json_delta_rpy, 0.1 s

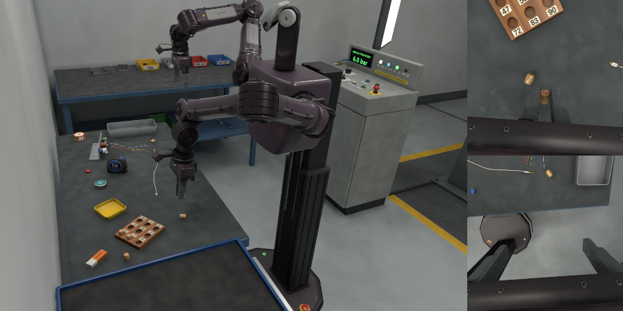R 282 -432 276, 0 0 -100, 0 -100 0, 110. L 458 80 76, 11 4 -99, 1 -100 -4, 14. Base. Camera 757 1051 775, -39 -78 -48, -90 43 5

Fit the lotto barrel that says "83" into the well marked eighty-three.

{"left": {"position": {"x": 13.5, "y": 5.6, "z": -0.3}, "rotation": {"roll": -0.1, "pitch": -7.0, "yaw": 0.3}, "grip": 0.00}}
